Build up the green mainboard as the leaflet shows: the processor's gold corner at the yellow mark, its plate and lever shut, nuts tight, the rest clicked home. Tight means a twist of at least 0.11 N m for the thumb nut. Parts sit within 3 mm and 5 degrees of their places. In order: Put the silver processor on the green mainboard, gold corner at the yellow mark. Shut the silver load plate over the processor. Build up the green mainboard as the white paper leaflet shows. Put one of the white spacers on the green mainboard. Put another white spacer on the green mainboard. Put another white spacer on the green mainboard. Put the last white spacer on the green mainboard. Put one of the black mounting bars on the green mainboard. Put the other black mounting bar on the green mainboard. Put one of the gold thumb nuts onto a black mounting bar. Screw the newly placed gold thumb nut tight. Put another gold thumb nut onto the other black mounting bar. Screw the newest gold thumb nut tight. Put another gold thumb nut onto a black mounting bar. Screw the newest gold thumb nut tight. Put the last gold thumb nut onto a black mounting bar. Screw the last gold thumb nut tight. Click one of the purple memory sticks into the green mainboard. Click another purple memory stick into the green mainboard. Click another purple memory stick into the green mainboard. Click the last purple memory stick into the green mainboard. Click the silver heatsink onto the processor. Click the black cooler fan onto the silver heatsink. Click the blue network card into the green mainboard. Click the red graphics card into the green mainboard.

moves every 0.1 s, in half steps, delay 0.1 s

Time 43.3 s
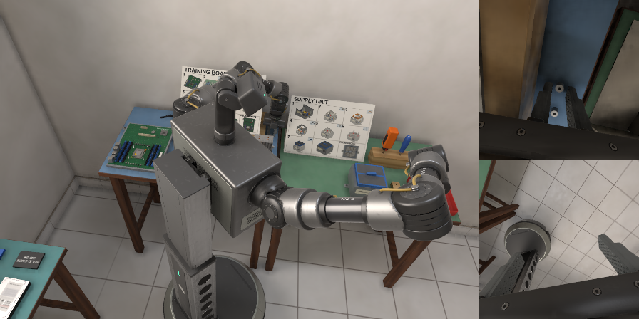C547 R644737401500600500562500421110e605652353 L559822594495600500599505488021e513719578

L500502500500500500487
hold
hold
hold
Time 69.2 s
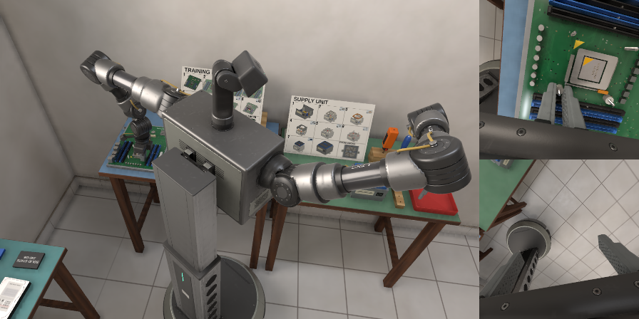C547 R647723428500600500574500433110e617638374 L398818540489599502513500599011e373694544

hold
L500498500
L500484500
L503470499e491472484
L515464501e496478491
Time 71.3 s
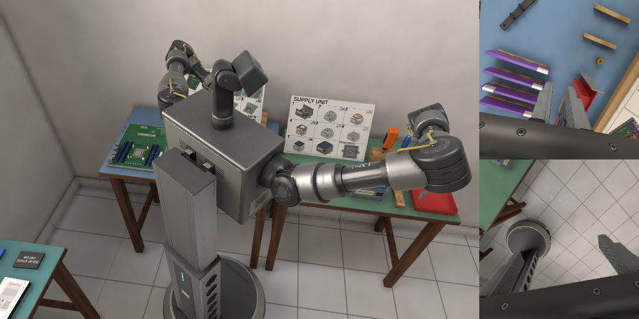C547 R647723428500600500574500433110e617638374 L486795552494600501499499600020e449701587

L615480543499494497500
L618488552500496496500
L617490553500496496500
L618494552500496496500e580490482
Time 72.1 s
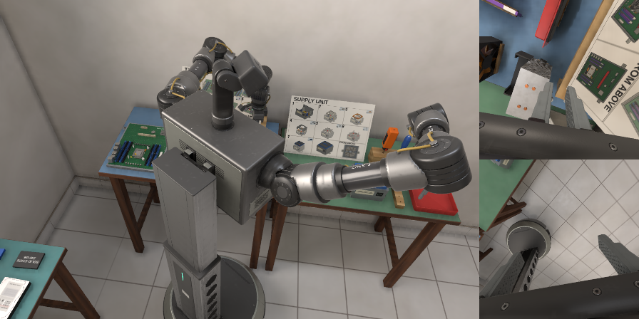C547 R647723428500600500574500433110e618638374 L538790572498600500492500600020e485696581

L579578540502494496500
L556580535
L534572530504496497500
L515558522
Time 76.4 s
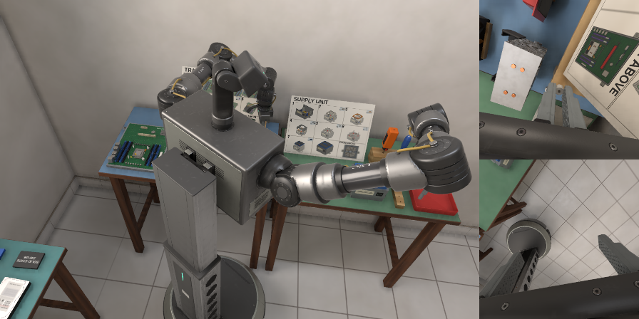C547 R647723428499600500574501433110e617638374 L540793575501600501492499600011e484699581

L371492490
L370496489499504502500
L370498489499506502500e383492507
L368500488
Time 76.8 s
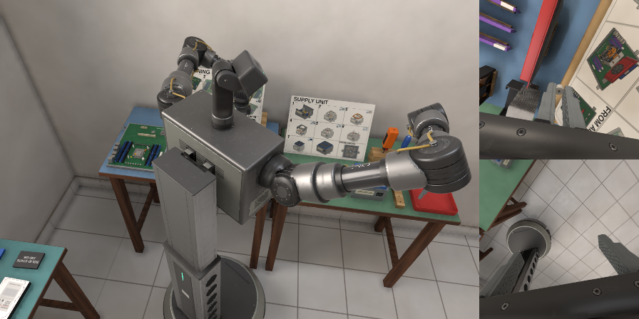C547 R647723428499600500574501433110e617638374 L512790573501600500495500600011e458697587

L372502488499504502500
L371506487499506502500
L374506489
L374510489499504502500
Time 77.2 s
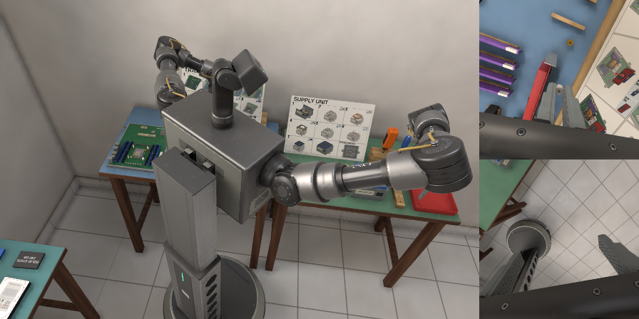C547 R647723428499600500574501433110e618638374 L484790571500600500499500600011e430697584

L372514488499506502500
L372518488500506500500
L373518487500504500500
L375516488500504500500
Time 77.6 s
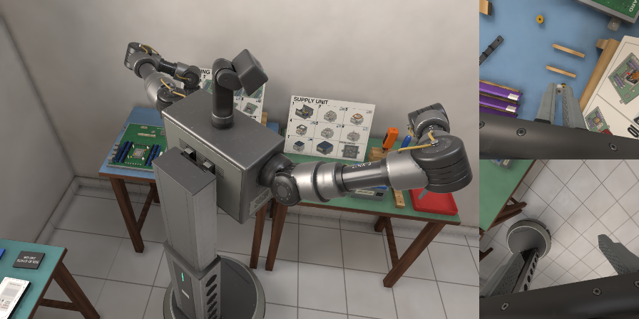C547 R647723428499600500574501433110e618638374 L456793568500600500503500600011e401699572

L375518488500504500500e390506396
L377518489500504500500e405510390
L377518489500504500500
L377518489502506501500
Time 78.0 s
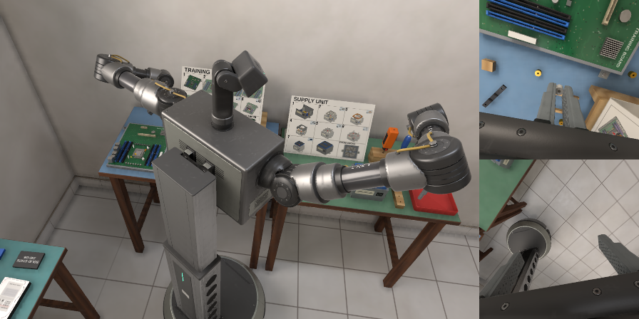C547 R647723428499600500574501433110e617639374 L428797565501600500506500600011e377700549

L372518488501506503500
L374518489499504502500e455498406
L383520490500504500500e468504419
L400522492502504501500
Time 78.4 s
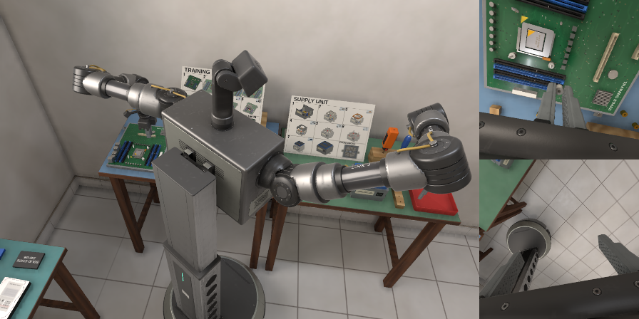C547 R647723428500600500574501433110e617638374 L401801563500600499510501600011e364700527

L420522493502504501500
L448524495
L474526497
L491522500
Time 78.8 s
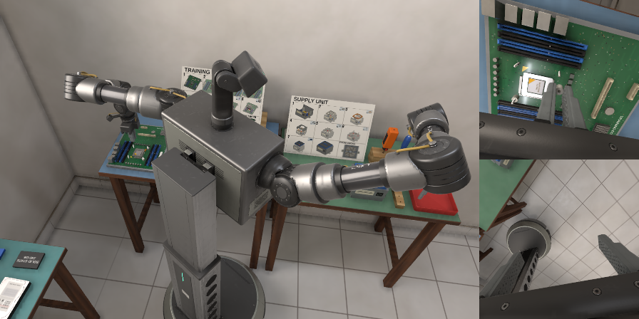C547 R647723428500600500574500433110e617639374 L383807561501600500512500599011e361700518

L497516501
L500510500
hold
L502502501
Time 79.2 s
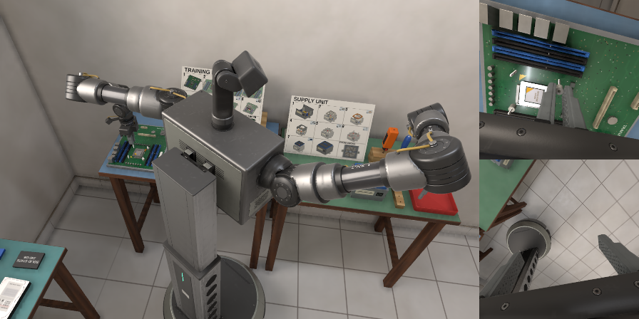C547 R647723428500600500574500433110e617639374 L382811561500600500512500599011e361701519

hold
hold
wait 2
L501502498
L501506498
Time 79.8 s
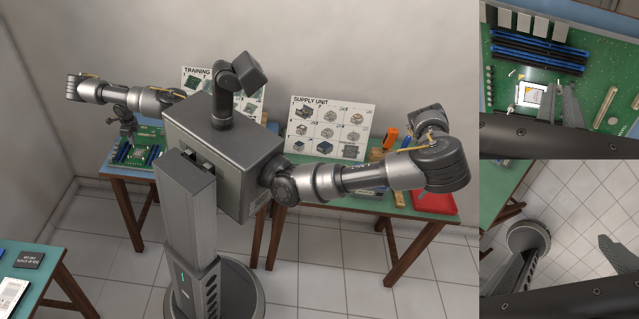C547 R647723428500600500574500433110e617639374 L382811561500600500512500599011e361701519

L500508500
L498510499
L500510500
L500510500
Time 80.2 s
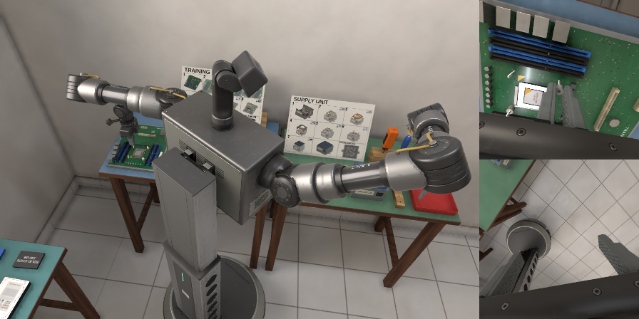C547 R647723428500600500574500433110e617639374 L382813561500600500512500599011e362702520

L500510500
L500510500
L500510500e502512501
L500512500
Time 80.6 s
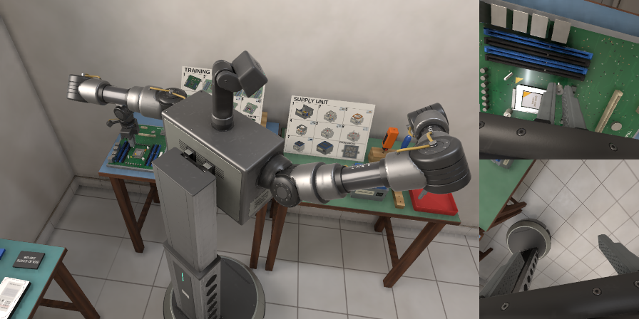C547 R647723428500600500574500433110e617639374 L382815561500600500512500599011e362703521

L498512499
L498510499
L500508500
L500508500
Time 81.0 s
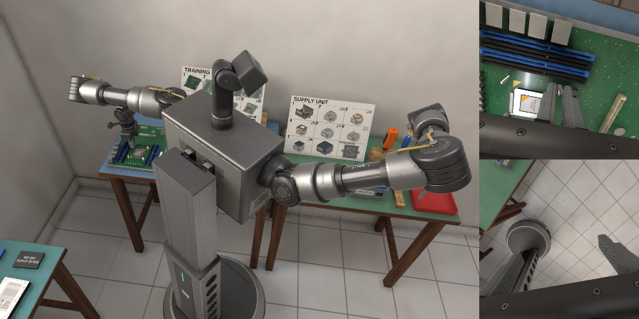C547 R647723428500600500574500433110e618638374 L382817561500600500512500599011e362705521

hold
L500500500
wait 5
L500500500500500500510
L500500500500500500508
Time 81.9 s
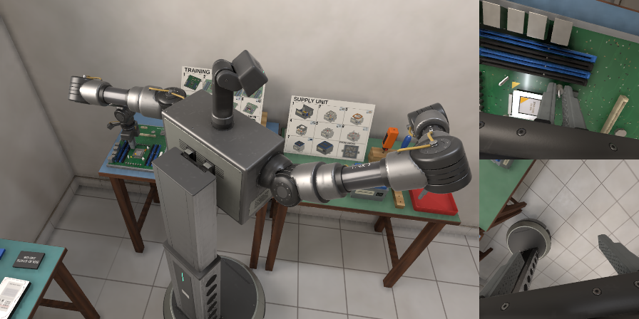C547 R647723428500600500574500433110e618638374 L382818561500600500512500599011e363705521

hold
hold
hold
L500490500
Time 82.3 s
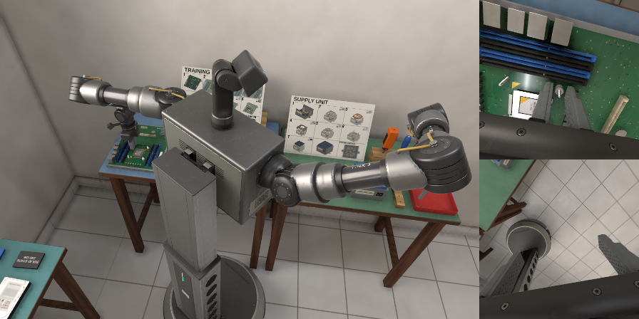C547 R647723428500600500574500433110e618638374 L382818561500600500512500599019e363705521

L502474501
L512462499
L530458500500498500500
L560462503499494502500
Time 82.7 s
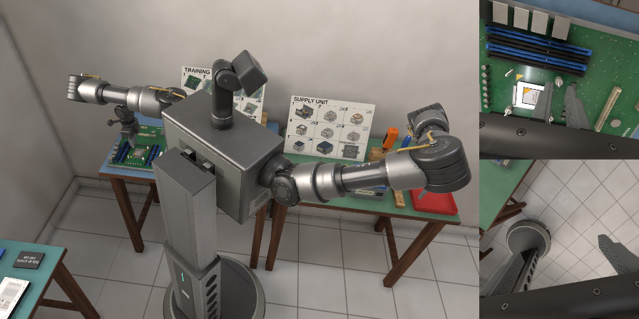C547 R647723428500600500574500433110e618638374 L384812561500600500512500599019e362703520

L595466505499492502503e514498542
L617470506499492502500e523504562
L625472508499490502500e535506582
L627474509499488502500
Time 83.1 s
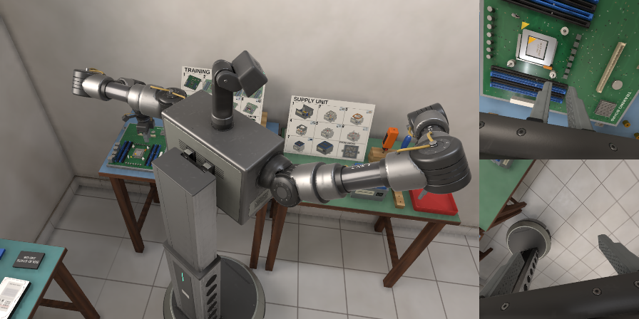C547 R647723428500600500574500433110e617638374 L405805562499600500506500600022e365702528

L626476506497488501500
L628476507497490501500
L627476509499490502500
L630476508499488502500
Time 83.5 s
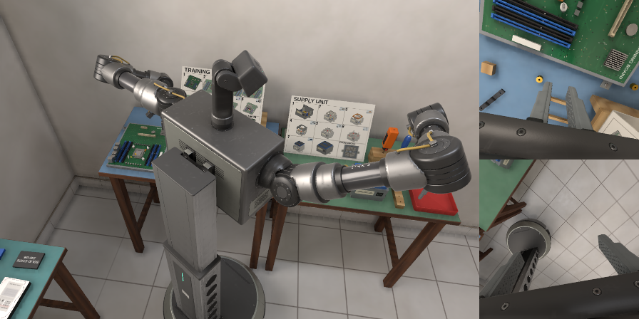C547 R647723428500600500574500433110e617638374 L433799564498600499498501600022e379701552

L630478508499488502500
L629478510499488502500
L629478510499488502500
L628480512498490504500e646480562
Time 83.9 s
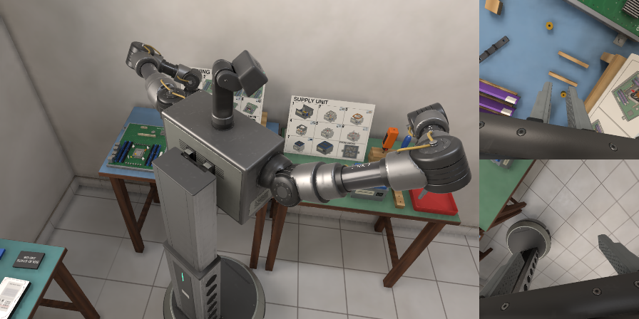C547 R647723428500600500574500433110e617638374 L461794566496600499489501599022e407699575

L628482512498490504500e645478546
L628486512499488502500e636484530
L630490511499488502500
L627492513501490503500
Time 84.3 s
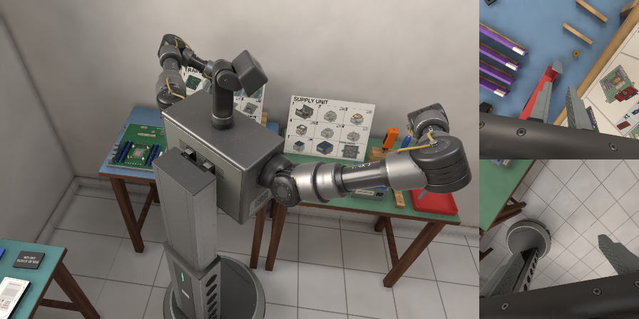C547 R647723428500600500574500433110e618638374 L489791569494600497481502598022e438695586

L628494514501490503500
L627498513499490502500e624492489
L628498514500490500500e626486477
L630500515502490501500
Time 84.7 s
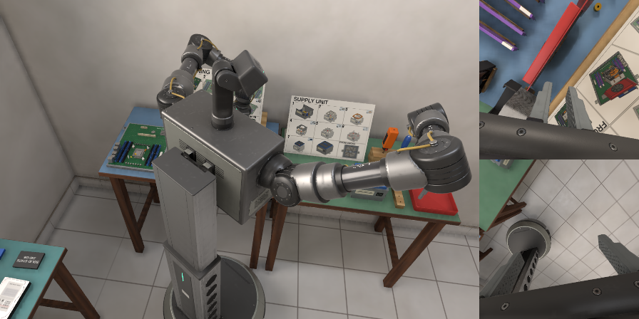C547 R647723428500600500574500433110e617638374 L517790572491600496473502596022e467694586

L628506514502488501500
L623522511502490501500
L614544511502492501500
L597556505502492501500
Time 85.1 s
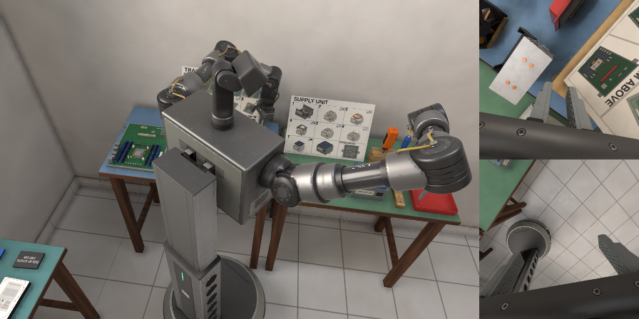C547 R647723428500600500574500433110e617638374 L545793575490599495466501594022e494696577

L571560495503494499500
L546554491
L526542494501498498500
L512530495
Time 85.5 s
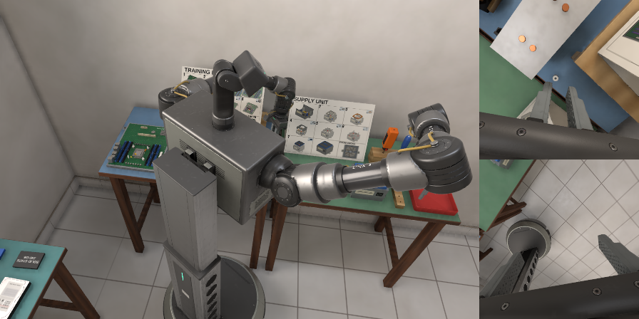C547 R647723428500600500574500433110e617638374 L560805573490599495462500593022e512707565

L503522499
L499516502
L499510502
hold
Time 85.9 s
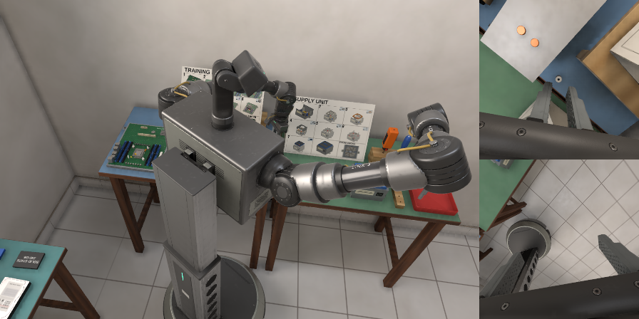C547 R647723428500600500574500433110e617638374 L560810573490599495461501592022e515711562

hold
L498502499
L498514499
L498528499
L500534500
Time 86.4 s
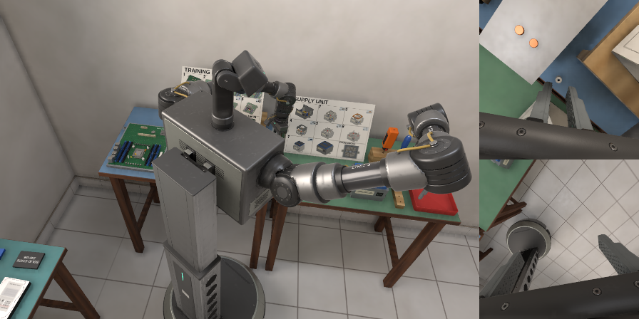C547 R647723428500600500574500433110e617638374 L560811573491599496461500592022e515713561

L500532500
L500530500
L500530500
L500524500
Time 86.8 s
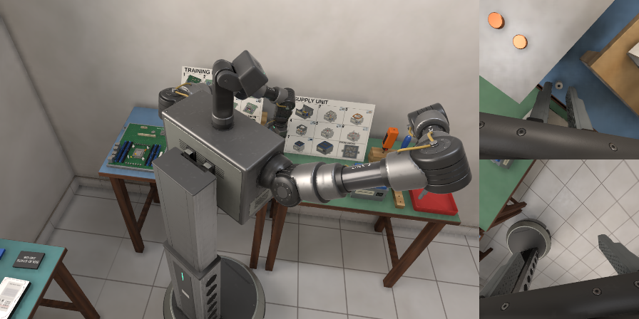C547 R647723428500600500574500433110e617638374 L560818573490599495461501592022e517718558

L500516500
L500510500
L500506500
hold
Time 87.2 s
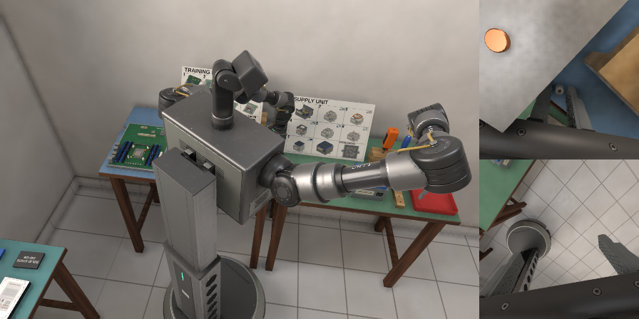C547 R647723428500600500574500433110e617638374 L560823573490599495461501592022e518722556

hold
L500498500502500501486
hold
L500500500500500500500
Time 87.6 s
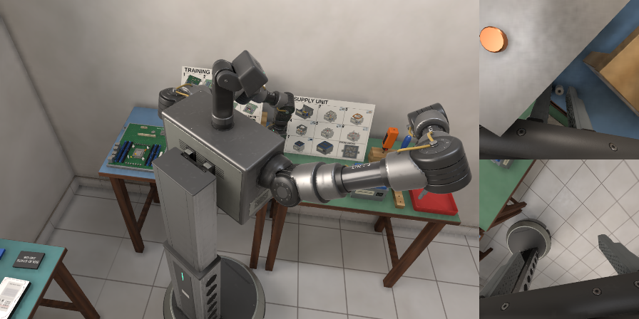C547 R647723428500600500574500433110e617638374 L560823573490599496461500592022e518722555

hold
hold
hold
hold
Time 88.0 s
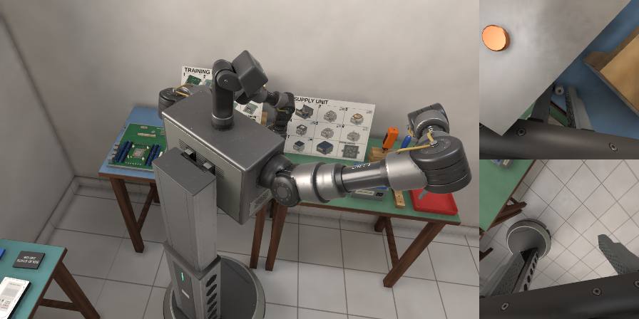C547 R647723428500600500574500433110e617638374 L560823573490599496461500592014e518722555

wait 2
L500500500500500500497
L500500500500500500497
L500500500500500500497
hold
L500498500
L508486498
L517474498
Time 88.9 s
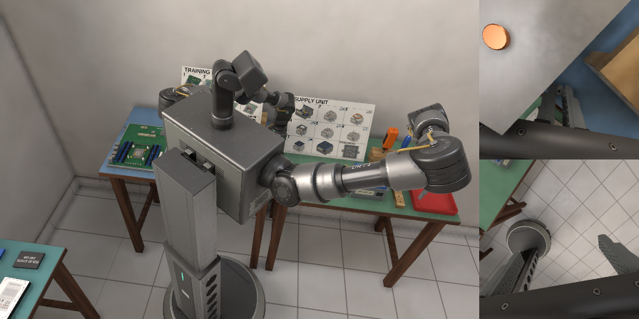C547 R647723428500600500574500433110e617638374 L561823573490599496461500592011e518722555

L526460498
L522452498e516464495
L494444506500502500500e487448534
L461438513500506500500e448436567
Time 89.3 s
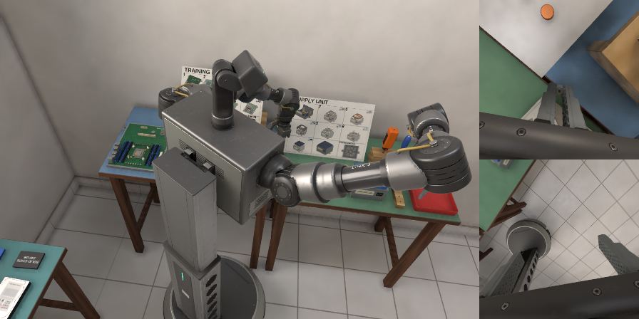C547 R647723428500600500574500433110e618638374 L565815573490599496461500592011e522717554

L427430513498508499500
L404424510498508499500
L391430505498508499500
L386444498497510501500
